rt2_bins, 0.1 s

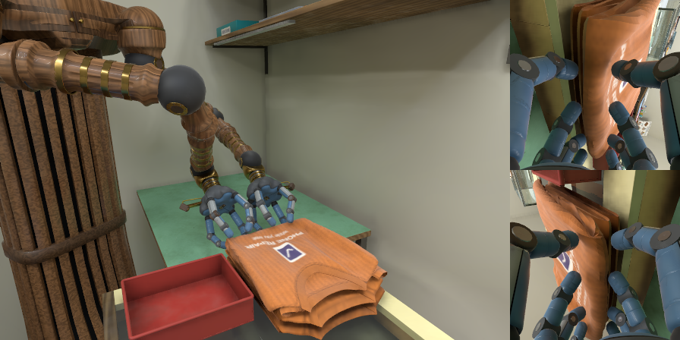R 498 132 938, 75 -44 -51, 8 81 -58, 60, tips 0 -40 179, 39 0 179, 0 40 179, -40 0 179. L 576 249 936, 66 -55 -51, 74 34 58, 60, tips 0 40 179, 40 0 179, 0 -40 179, -40 0 179. Base. Camera 970 -569 1377, -48 83 -28, 87 49 -3

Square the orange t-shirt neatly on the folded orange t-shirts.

0 130 126 127 128 127 128 177 128 128 128 128 128 128 128 128 128 128 128 128 130 126 127 127 127 128 177 128 128 128 128 128 128 128 128 128 128 128 128 128 128 128
